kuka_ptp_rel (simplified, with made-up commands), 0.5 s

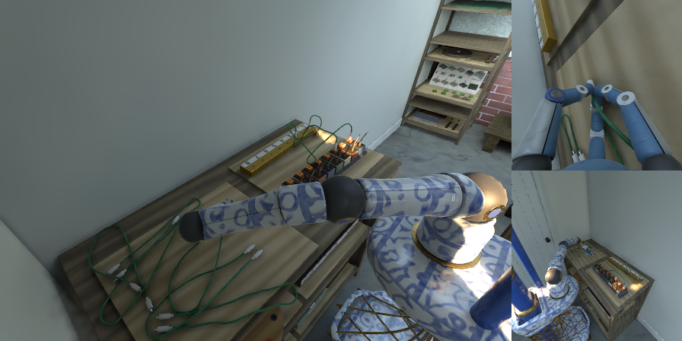R joints -57 74 -27 43 -19 82 -66, 577 307 878, 34 -66 -67, -30 60 -74, 0, tips 0 -14 146, 3 1 146, -6 4 147. Torso joints 522. Base. Camera 96 661 1537, 55 -55 -63, -72 -69 -3

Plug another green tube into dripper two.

PTP_REL {A1 -0.13, A2 -0.80, A3 -0.03, A4 0.30, A5 -0.14, A6 0.39, A7 -0.33}
SET_index({index_x 1.1, index_y 0.7, index_z 0.4})
